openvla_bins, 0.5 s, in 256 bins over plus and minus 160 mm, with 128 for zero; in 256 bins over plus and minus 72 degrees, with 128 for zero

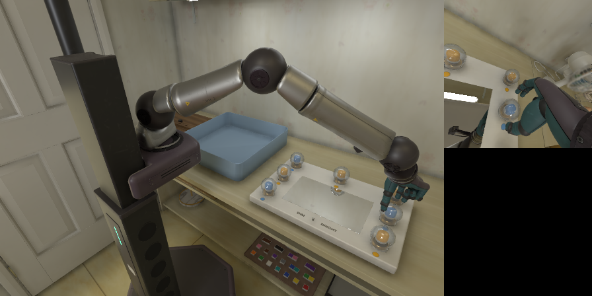R 496 155 687, 5 87 49, 89 -27 38, 68, tips 14 5 124, 24 87 125, 6 87 125, -10 41 60, -22 40 55. Base. Camera 606, -5 -87 -49

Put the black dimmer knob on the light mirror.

69 85 181 127 114 120 172 129 128 128 128 128 128 128 128 128 128 128 130 128 127 131 128 128 128
